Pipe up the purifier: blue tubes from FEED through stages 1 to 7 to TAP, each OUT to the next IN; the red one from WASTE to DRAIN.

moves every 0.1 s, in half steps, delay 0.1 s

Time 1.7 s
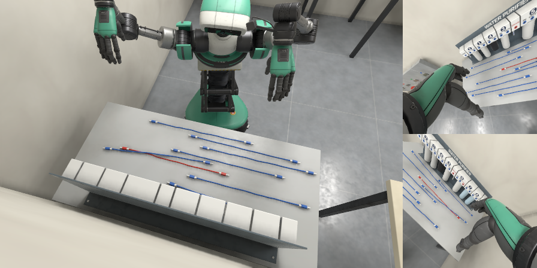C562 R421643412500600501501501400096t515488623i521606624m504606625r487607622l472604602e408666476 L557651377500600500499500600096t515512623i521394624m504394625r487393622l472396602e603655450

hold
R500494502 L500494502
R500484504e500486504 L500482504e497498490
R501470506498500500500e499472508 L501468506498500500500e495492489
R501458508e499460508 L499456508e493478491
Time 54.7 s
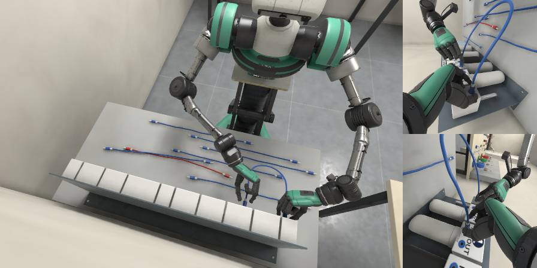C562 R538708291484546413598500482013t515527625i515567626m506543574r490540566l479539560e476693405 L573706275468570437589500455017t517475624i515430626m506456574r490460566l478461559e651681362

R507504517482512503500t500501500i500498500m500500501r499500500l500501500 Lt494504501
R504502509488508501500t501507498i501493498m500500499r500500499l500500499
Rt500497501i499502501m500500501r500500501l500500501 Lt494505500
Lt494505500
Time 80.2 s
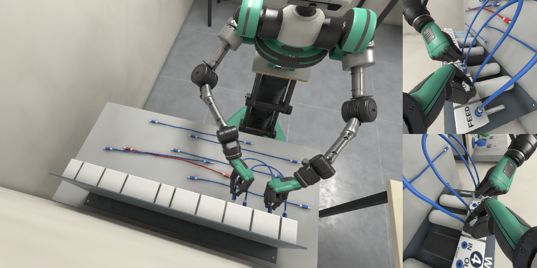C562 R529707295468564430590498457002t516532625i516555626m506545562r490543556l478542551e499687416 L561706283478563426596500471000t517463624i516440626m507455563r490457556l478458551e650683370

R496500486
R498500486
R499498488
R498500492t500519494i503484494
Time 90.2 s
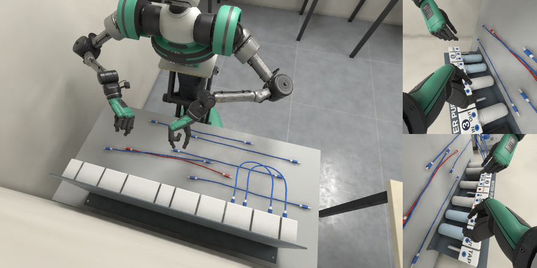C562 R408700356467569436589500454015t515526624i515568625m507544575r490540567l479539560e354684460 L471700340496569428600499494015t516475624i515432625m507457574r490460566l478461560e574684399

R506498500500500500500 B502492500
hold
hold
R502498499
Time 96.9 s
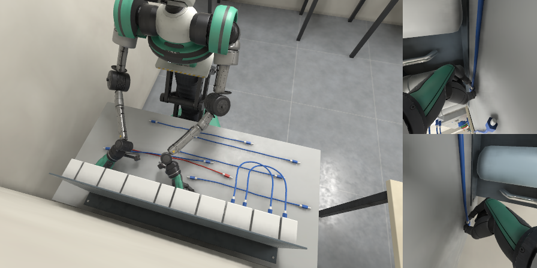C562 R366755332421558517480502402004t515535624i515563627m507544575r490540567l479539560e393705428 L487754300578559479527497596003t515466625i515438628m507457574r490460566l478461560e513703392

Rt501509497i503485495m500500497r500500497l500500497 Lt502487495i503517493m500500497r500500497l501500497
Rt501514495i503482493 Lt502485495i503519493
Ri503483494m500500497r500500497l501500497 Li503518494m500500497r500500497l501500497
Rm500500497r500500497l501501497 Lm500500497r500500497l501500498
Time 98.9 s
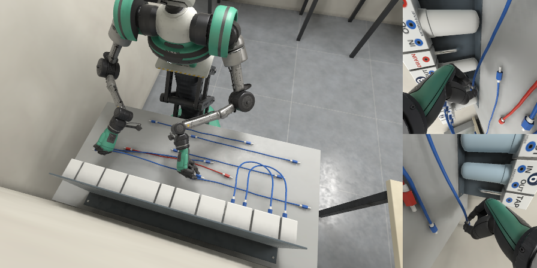C562 R378730352422562490515503401001t517536624i516559626m507545562r490543556l478542551e372707453 L491730322565562456558497581001t519464624i516442626m507455562r490457556l478459551e546708402

R536448519499462496500 L502450531503540503500t500472487
R538448517499460496500e456468528 L500448529503542503500
R540448516501460496500e458464522 L499448527503542503500e570458506
R545450513501462496500t500524490i504476489 L497450526503540503500e566452505
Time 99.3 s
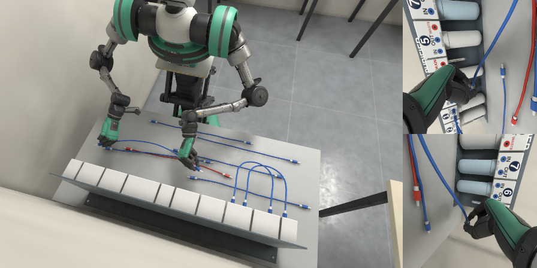C562 R385721354428563471539502408001t517536624i516559626m507545562r490543556l478542551e364701459 L490721327550564442577497563001t519464624i516442626m507455562r490457556l478459551e560702404

R550452509501462496500t501527488i505473487 L496452524503540503500t499472488e560450507
R555454506501460496500t501524490i504476489 L494456522503540503500e555450506
R561456502503460495500t501526489i504475489 L491458521503540503500e553450504
R566458499503460497500t501527488i505473488 L489456520505540503500
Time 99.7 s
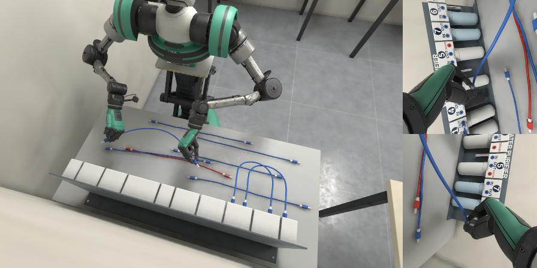C562 R397712355441566454563502422001t516536624i516559626m507545562r490543556l478542551e359696460 L488712331531565431592498539001t519464624i516442626m507455562r490457556l478459551e572692405

R569458496503460497500 L488458518505540503500
R569462496501462496500 L488462516505540503500t499472487
R563464496501466496500 L489464513503536503500
R555470496501470498500 L491468513503532503500
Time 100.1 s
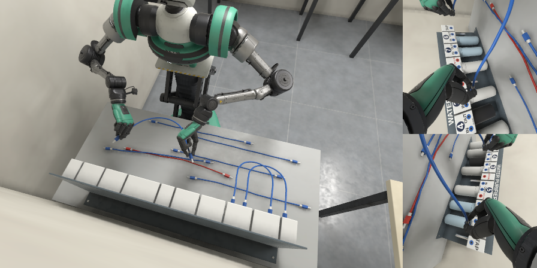C562 R413704354458568440582501443001t516536624i516559626m507545562r490543556l478542551e359693455 L484704335508568427599499510001t518464624i516442626m507455562r490457556l478459551e579681406

R545474496501476498500 L492474510503526503500
R532482497501482498500t501520492i503480492 L493482506502518501500t498475489i505526488
R522488498501488498500t500512496i502488496 L495486503502512501500t498477490i505524489
R514492498501492498500 L497492503502508501500t496485495i503517494l500499500
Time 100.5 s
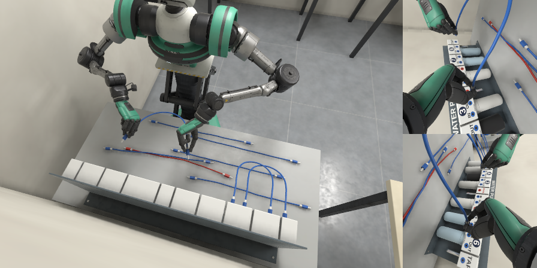C562 R419701353465569436588501453002t516535624i516559626m507545562r490543556l478542551e359692451 L483700336499569428600500498001t516464624i516442626m507455562r490457556l478459551e581676406

Lt498487495i503514495
Lt499486495
Li502514495
Lt502485495
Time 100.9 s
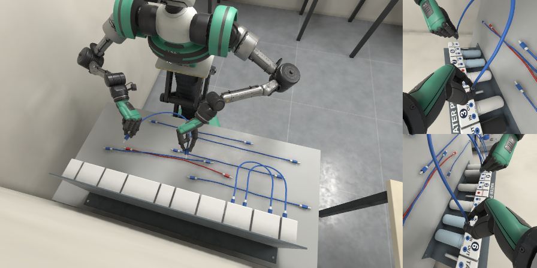C562 R420700353467569436589500454002t516535624i517559626m507545562r490543556l478542551e359692450 L483700336498569428600500497002t513465624i517442626m507455562r490457556l478458551e582676406

hold
B500501500
R501500502 B499506500
B497515500
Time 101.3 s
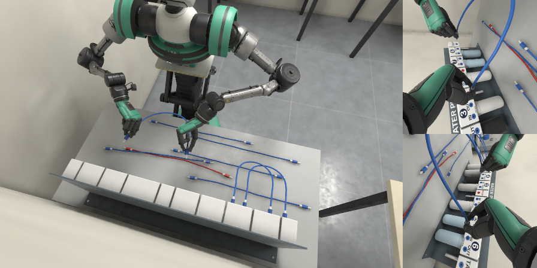C562 R420700353467569436589500454002t516535624i517559626m507545562r490543556l478542551e360692450 L483700336498569428600500497002t513465624i516441626m507455562r490457556l478458551e582676406

B495524500
B493531501
B491538501
B490544501
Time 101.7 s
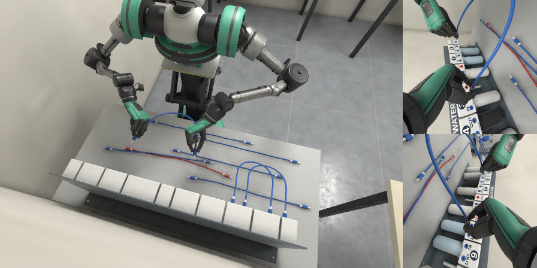C562 R435700352467569436589500455002t516535624i517559626m507545562r490543556l478542551e372692449 L498700336498569428600500497002t513465624i516441626m507455562r490457556l478458551e594676405

Lt503485495 B490548501
B489551501
B488553501
Rt501514496i501488496 B488554501
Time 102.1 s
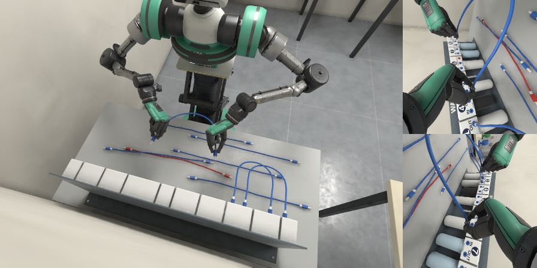C562 R454700351467569436589500455002t516535624i517559626m507545562r490543556l478542551e393692448 L517700335498569428600500497002t514465624i516441626m507455562r490457556l478458551e616676405

B489552502
B489550501
B490547501
B491542501
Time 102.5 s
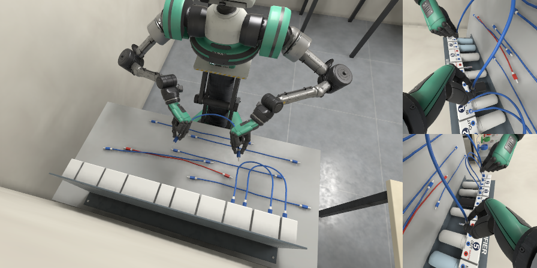C562 R478700350467569435589500455002t516535624i516559626m507545562r490543556l478542551e414692447 L541700334498569428600500498002t515465624i516441626m507455562r490457556l478458551e637676404

B492536501
B493529501
B495521500
L494498501500500498500 B498513500
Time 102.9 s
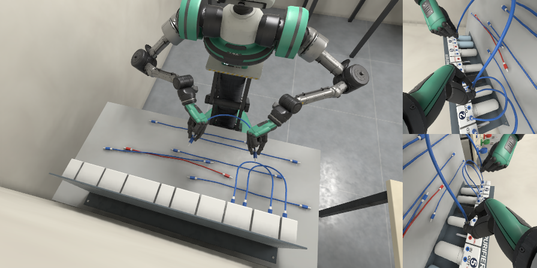C562 R490700350467569435589501455002t516535624i516559626m507545562r490543556l478542551e427692446 L552700334498569428600500498002t515465624i516441626m507455562r490457556l478458551e650676404

hold
hold
hold
hold
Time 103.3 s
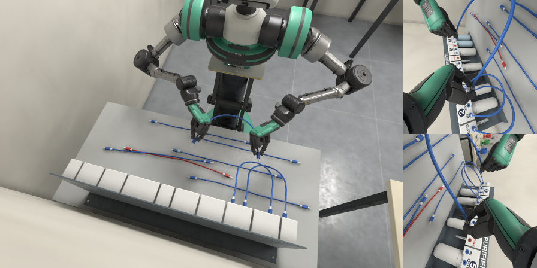C562 R490700349467569435589500455002t516535624i516559626m507545562r490543556l478542551e428692446 L552700333499569428600499498002t515465624i516441626m507455562r490457556l478458551e651676403

hold
Lt503485495i502513495
hold
hold
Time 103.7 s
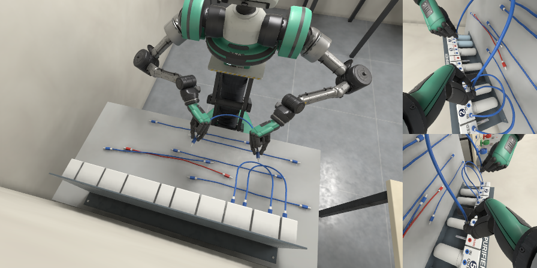C562 R490700349467569435589500455002t516535624i516559626m507545562r490543556l478542551e429692446 L553700333499569428600500498002t516465624i516441626m507455562r490457556l478458551e651676404

hold
hold
R503500489500498500500 L501500489500502500500
R506502474500496500500 L501502473500506500500
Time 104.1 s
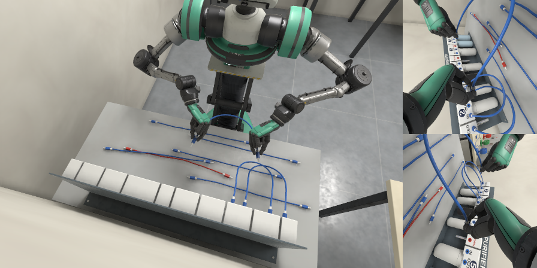C562 R490700349468569435590500456002t516535624i516559626m507545562r490543556l478542551e429692445 L553700333498569428600499497002t516465624i516441626m507455563r490457556l478458551e651676403

R508506450500492500500 L503506450502510501500
R511510429502488500500 L502508429502514501500
R514512410502484500500 L506510410502518500500
R517512397501482498500t501517494i503485495 L505512398500520500500t501482494i502516495
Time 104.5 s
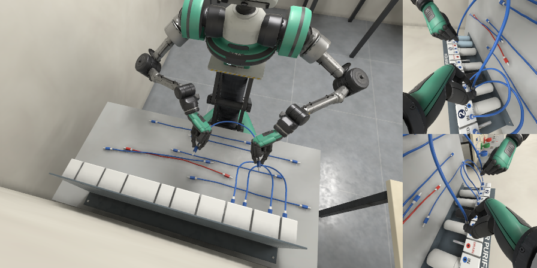C562 R493702333474570434593501464002t516535624i516559626m507545562r490543556l478542551e433692436 L553702317491570430599499486002t516465624i516441626m507455563r490457556l478458551e646678398

R513514391501482498500t501520492i503483493 L503512392500520502500t501479492i503519493
R509514392500484500500t501522491i503480492 L499512393500516502500t502477491i504522492
R502514404500488500500t502524489i504477490 L495512402500512500500t502475489i505525489
R498512420500492500500t502526488i505474489 L492512420500508498500t502473488i505527488
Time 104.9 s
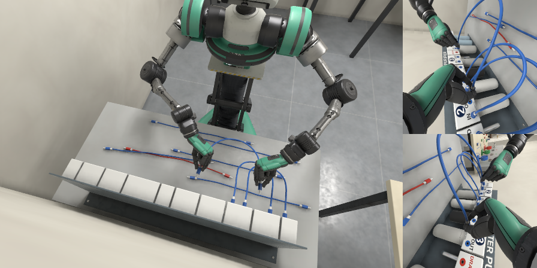C562 R495705314480571432596501473001t516536624i515559626m507545562r490543556l478542551e442689422 L553704298483571432597501477001t516464624i517441626m507455562r490457556l478458551e633683388

R493508442t502527487i505473488 L491510442t503472487i505528486
R492506463 L492506463498502500500
R496502483t502526488 Lt502475489i505525489
Rt501519492i503479492 L501498496t501483494i503517494
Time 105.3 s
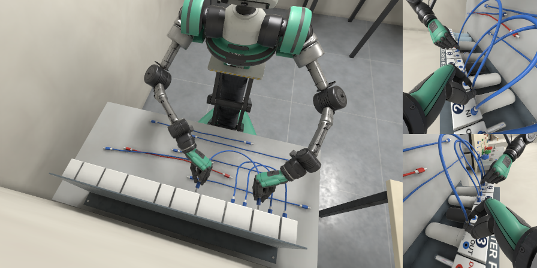C562 R493707305482571432597500474001t516537623i516560626m507545562r490543556l478542551e447687417 L551706289481571432597501474001t516464624i516441626m507455562r490457556l478458551e625683383

Rt500511496i501487496 Lt500487496i502514496
hold
hold
Lt501486495
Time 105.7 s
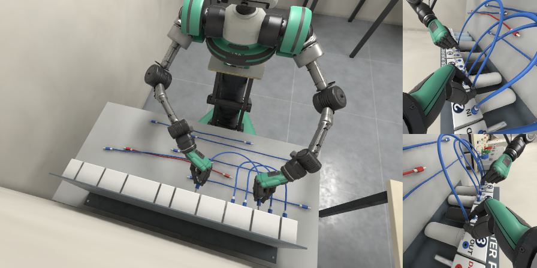C562 R493707305482571432597500474002t516536624i515560626m507545562r490543556l478542551e447687417 L552706289482570431597500474002t516465624i515441627m507455562r490457556l478458551e626683383

hold
hold
hold
R500500500498498500500
R497500497496494501500 L500500498498504500500
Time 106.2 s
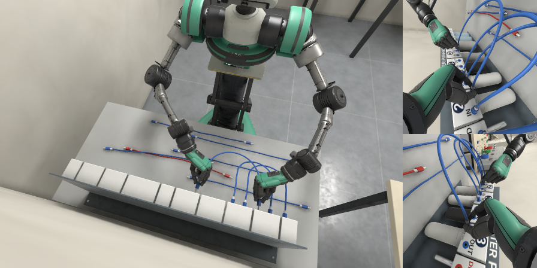C562 R493707305482571432597500474002t516536624i515560626m507545562r490543556l478542551e447687417 L552706289482570431597500474002t516465624i515441627m507455562r490457556l478458551e626683383

R497500495492490502500 L499500494494508501500
R496500491490490502500 L498500490494510501500
R495502489492492502500 L499498490494510501500
R495500489496494501500 L499496488
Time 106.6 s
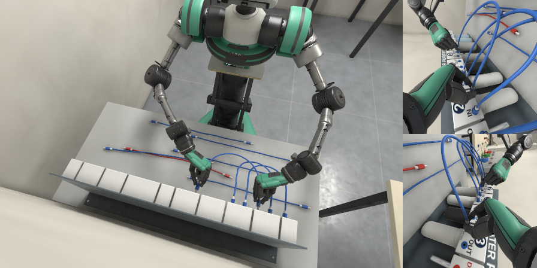C562 R493707303485567427598501480002t516536624i515560626m507545562r490543556l478542551e447687417 L551706287477568431595500469002t516465624i515441627m507455562r490457556l478458551e624684382

R497498488 L497498488
R499498488 L497500488
R498500490 L498500490
R496500493t499513495i503485495 L498498492t500485495i503516494
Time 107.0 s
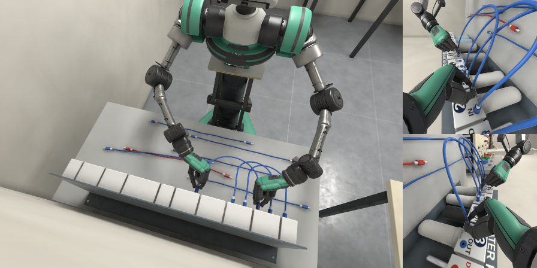C562 R493707301486566426598501482002t517536624i515560626m507545562r490543556l478542551e448687415 L551706285476567430595500467001t516464624i515441627m507455562r490457556l478458551e622683381

Rt499516494i503482493 L498500492t500482493i504519492
Rt499519493i503479492 Lt500479492i504522491
Rt500521491i504477490 Lt500477491i503524490
Rt500524490i505475489 Lt501474489i503526488
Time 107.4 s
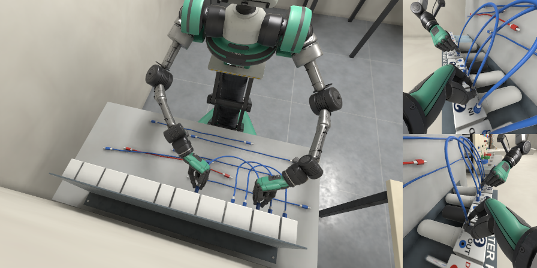C562 R493707301486566426598501482001t517536623i515560626m507545562r490543556l478542551e448686415 L551706285476567430595500468001t516464624i517441626m507455562r490457556l478458551e621683381

Rt500526488i505473487 Lt501472487i504529486
hold
hold
hold
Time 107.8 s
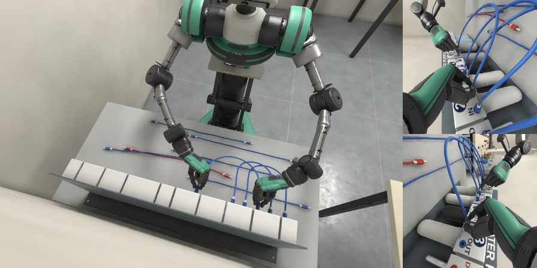C562 R492707301486566426598501482001t517537623i517559626m507545562r490543556l478542551e448686415 L551706285476567430595500468000t516463624i516441626m507455562r490457556l478458551e621683381

hold
R495502489500498500500t500528487i504470486 L499502488500502500500t502470486i506531484
R492504484500494500500t501530485i505468484 L499502482500506500500t502469485i507533483
R487504474500490500500 L499502473500508500500t502468484
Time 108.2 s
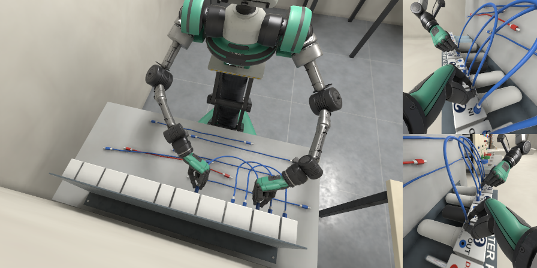C562 R492707300488566426599501484000t517537623i517559626m507545562r490543556l478542551e449686415 L551706284475567431594500466000t517463624i516441626m507455562r490457556l478458551e620683380

R486506469500488500500 L498506468500510500500
R483504467500488500500 L497506466498512500500
R480506462500488500500t500528486i506466482 L496506462498512500500
R478508462500490500500 L498508461500510500500t501470485i507535481
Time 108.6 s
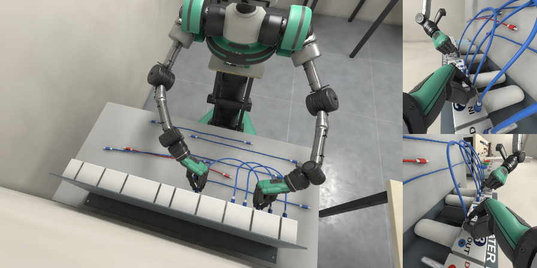C562 R491706298495566425600500494000t522539622i516560626m507545562r490543556l478542551e453684411 L551705282468567433590500457000t519462623i515440626m507455562r490457556l478458551e614681377

R481510466500490500500 L498510461500508500500
R483510473499494502500 L498508469500506500500
R483510473499496502500
L499508471500500500500
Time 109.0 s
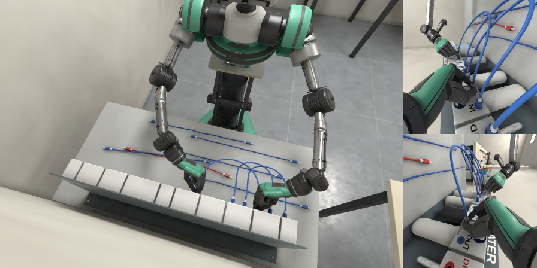C562 R490706297500566425600501500000t524540622i516560626m507545562r490543556l478542551e454682409 L550705281464568435588501452000t522460622i516439626m507455562r490457556l478458551e610678375

R485510473
hold
hold
hold
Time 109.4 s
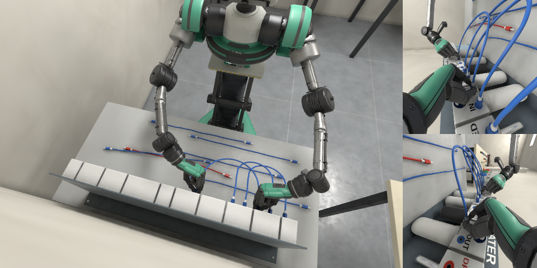C562 R490706296501566425600501502000t524541622i516561626m507545562r490543556l478542551e454682409 L551705280464568436587501451000t523459622i516439627m507455562r490457556l478458551e610678374

R490510478t497515494i503477491 L495508481t498484493i504524491
R494508483t499503499i500496499 L495508487t499497499i500504499
R497506488t500499500i501501500 L494508493t499501500i498499500
R502506493t499498500i501501500 L496510499t497501500i494499499
R506504500t499498500i501501500 L495506503t498501500i498499500
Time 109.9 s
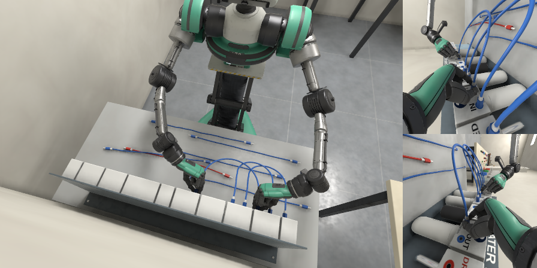C562 R490707295500566425600501500000t525539622i516563626m507545562r490543556l478542551e453683410 L550706280465568435588500452001t524462623i517437627m507455562r490457556l478458551e612679375

R506500507t499498500i500502500 L496500509t499501500i499498500
Rt497492501i500506499m500499503r500498502l500499502 Lt497507500i499494499m500501503r500502502l501501502
Rt493487502i499507499m500499506r500499504 Lt495513501i499493499m500503505r500501504l500501502
Rt492487502i499505500r500498507l501498506 Lt493514501i499495499m500502507r500502507l501502505
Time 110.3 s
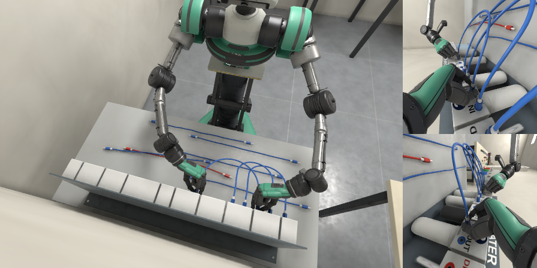C562 R491707296499566425600501500011t521530623i516568625m507544565r490542558l478541552e453683410 L550706281465568435588501452011t520470623i516432626m507457565r490458558l478459552e613680376

R500498500t494495501i499500500m499500506l500499503 L500498500t495505501i499500500m500500506l501503504
R501490504m499500506r500500504l501498503 L501490502m499499506r500500504l501502505
R500480508t497501501m500500502r500500502l501499503 L504482507t498498500m500500502r500500502l500501504
R502472516498502500500m500500502r500500502 L506472515498498500500t498498500m500500502r500500502
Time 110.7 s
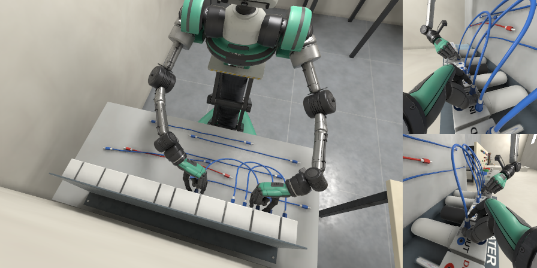C562 R491705297499566425600501500016t516525624i515569626m506544572r490541563l479539557e452683411 L550704282465568435588501452016t516475624i515431626m506457572r490459564l479461558e614680376

R505466528496506499500t499501500m500500502r500500502 L511468526496494501500t499499500i500501499m500499502
R509472543492516500500r500500502l500500501 L514472540490486502500r500501501e569514536
R512480555488522501500l500500501 L519480551487480505500r500501501e586518552
R514488562486526502500m500500501 L521488559485476506500
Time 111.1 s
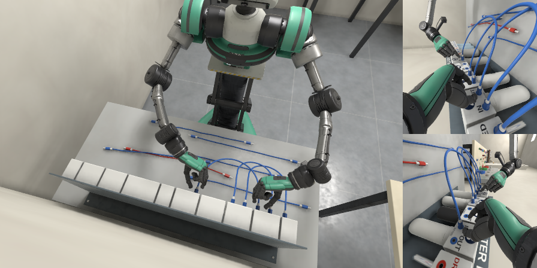C562 R492700303493563423600501492015t515526624i515569625m506544573r490541566l479539559e445686418 L552699287469564430591499459015t515474624i515432625m506456574r490460565l478461559e626682383

R514490562485526500500 L519490557485476506500
R511494551487520499500 L512494548487480505500
R507496533492514500500 L508496533491488504500
R502498516496508501500 L504496515495494503500
